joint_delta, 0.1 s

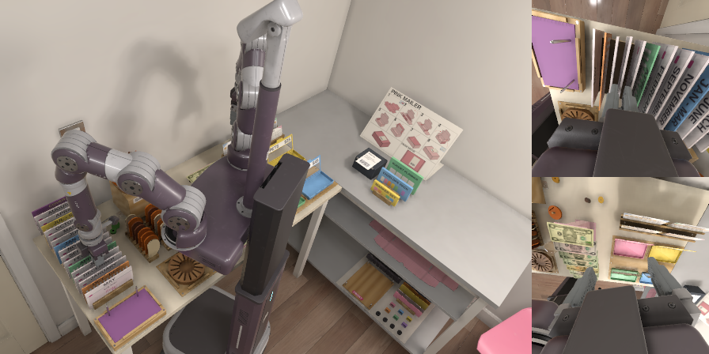R joints 58 4 17 126 0 33 -59, 206 -422 371, 0 1 -100, 1 -100 -1, 94. L joints 19 48 16 120 1 -4 50, 337 286 157, 1 0 -100, 94 -33 0, 11. Torso joints 884. Base. Camera -369 819 1434, 22 -67 -71, -89 -44 13

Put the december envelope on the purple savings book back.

R500500500500500500501500 L501515504488496493503500 B500500500
